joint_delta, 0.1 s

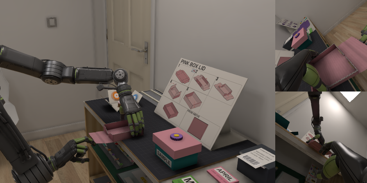R joints 23 12 -99 74 -81 -95 119, 399 -4 766, 93 0 -37, 37 0 93, 57, tips 15 10 124, 24 82 125, 6 82 125, -10 40 66, -21 39 59. L joints 62 5 -55 41 83 -72 -69, 574 -2 832, 0 -1 -100, 2 100 -1, 96, tips 14 20 120, 21 -110 123, 4 -106 125, -12 -106 122, -28 -105 102. Torso joints 433. Base. Camera 118 -986 1362, 43 84 -32, 89 -46 0

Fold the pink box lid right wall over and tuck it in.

R516531519602533523430480t500511500i500488500m500488500r500500500l500500500 L498501499500499502500500t501484505i500510503m500503501r500502501l500500500 B500500500
